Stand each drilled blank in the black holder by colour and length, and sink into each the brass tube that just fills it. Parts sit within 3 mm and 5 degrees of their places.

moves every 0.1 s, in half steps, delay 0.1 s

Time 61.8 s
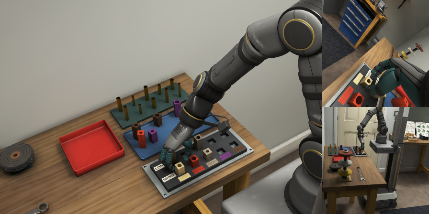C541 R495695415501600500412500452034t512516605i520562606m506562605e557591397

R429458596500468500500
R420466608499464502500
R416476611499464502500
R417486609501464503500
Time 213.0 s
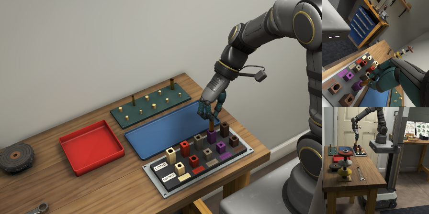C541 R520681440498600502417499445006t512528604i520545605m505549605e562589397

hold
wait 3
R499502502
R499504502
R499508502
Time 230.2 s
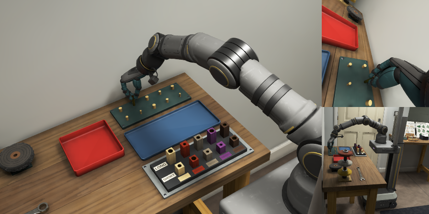C541 R463699488500600500404500527001t513533605i521546605m505546605e529626422

R513446488500496500500
R530434473500488500500
R560436449501476498500
R586446427501466498500
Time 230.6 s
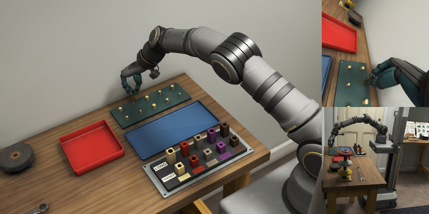C541 R466690485500600500403500523001t513533605i521547605m505546605e532616418

R601460409500460500500
R607466405500458500500
R609472402500458500500
R611476402500456500500
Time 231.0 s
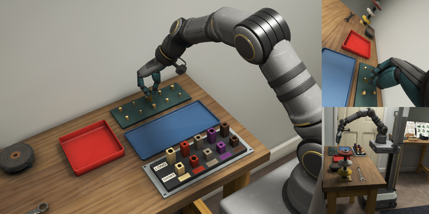C541 R480684472499600501400499503001t513533605i521547605m505546605e542603412

R611480402498456499500
R611484402498456499500
R611490402499456497500
R610496404499456497500
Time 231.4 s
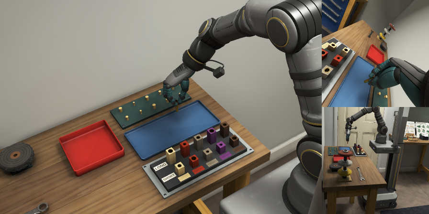C541 R500680454499600502403499477001t513533605i521547605m505546605e554593403

R604506408499458497500
R595516415498462499500
R577530432498470499500
R556540452498478499500
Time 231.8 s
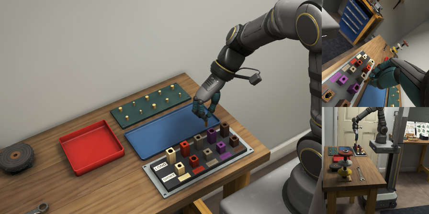C541 R518680438499600502411500454001t513533605i521547605m505546605e564588393

R532540474498486499500
R515532491
R504518500
hold
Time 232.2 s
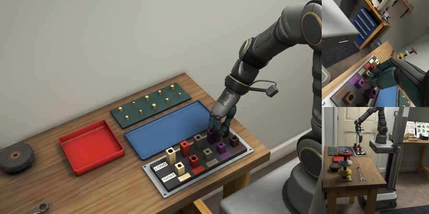C541 R525687431498600501417499444001t513533605i521547605m505546605e564588394

R499504502
hold
hold
hold
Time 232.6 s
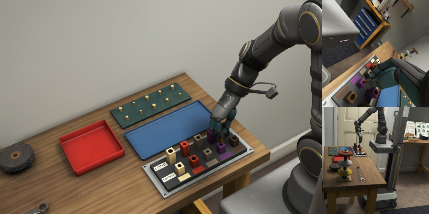C541 R525688431499600501417499444001t513533605i521547605m505546605e564588394

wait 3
R500502500
R500506500
R500508500
R500508500
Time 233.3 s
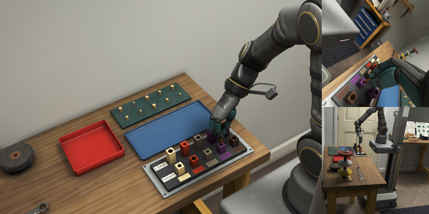C541 R525689431499600501417499444001t513533605i521547605m505546605e563588395

R500508500
R499510502
R501510503
R501510503
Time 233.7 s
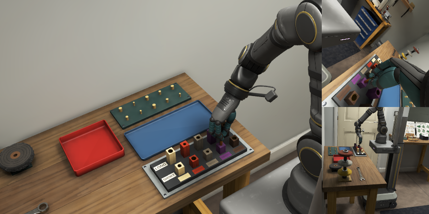C541 R525691431499600501417499444001t513533605i521547605m505546605e563588396

hold
hold
hold
R500504500
R500512500
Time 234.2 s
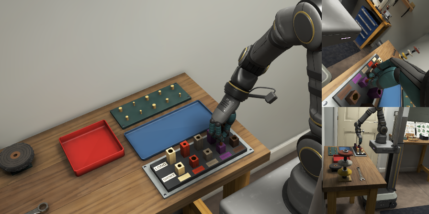C541 R525692431499600501417499444001t513533605i521547605m505546605e562589396

R500520500
R501522503
R501520503e485508509
R499514502e487506506
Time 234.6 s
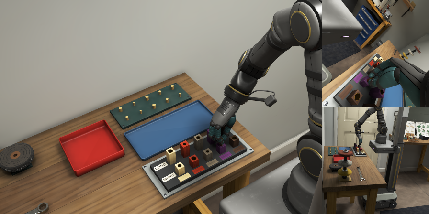C541 R525695431499600501417499444001t513533605i521547605m505546605e561589398

R500508500
hold
hold
hold
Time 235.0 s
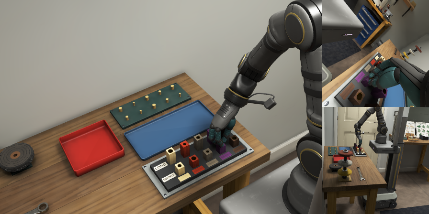C541 R525697431499600501417499444001t513533605i521547605m505546605e560590399

R499498502
R499496502t500497500i500503500m501504500
Rt500487500i501512500m501513500
R502494501t500481500i500517500m500518500
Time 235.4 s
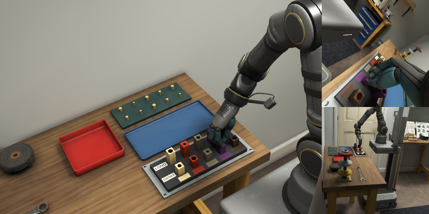C541 R525696431499600501417499444003t513532605i521548605m505548605e560590399

R502486501t500483500i499516500m500516500
R502472501
R499452504
R496436505i500501500
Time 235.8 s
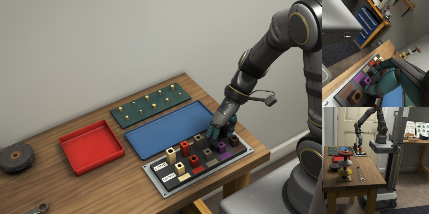C541 R525692431499600501417499444039t513514605i520565605m506565605e562589396

R494422509
R494416510
R490422513
R491436511
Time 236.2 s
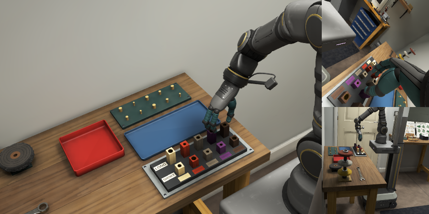C541 R524680433499600501417500445040t513513605i520566605m506566605e566587390

R492456510
R495472507500500500500
R498486506
hold
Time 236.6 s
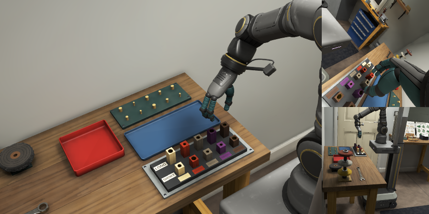C541 R523672434499600501417500444040t513513605i520566605m506566605e568587387

hold
hold
hold
hold
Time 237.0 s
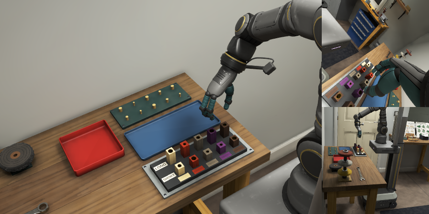C541 R523671434499600501417500445040t513513605i520566605m506566605e568587387

hold
hold
hold
hold
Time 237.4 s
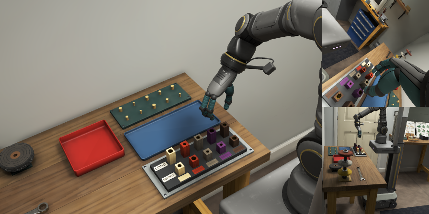C541 R523672434499600501417500445040t513513605i520566605m506566605e568587387

done
